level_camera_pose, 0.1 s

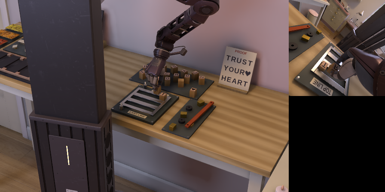R 45 970 1604, 0 100 0, -52 0 -86, 10, tips 12 23 104, 13 54 105, 6 38 53, -9 35 47, -18 35 43. Base. Camera 1858, 0 53 85, 100 1 0
R511742651500600500448500414010t500500500i500500500m500500500r500500500l500500500 B500500500

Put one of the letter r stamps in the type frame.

R511745651500600500448500414000t501515495i502485495
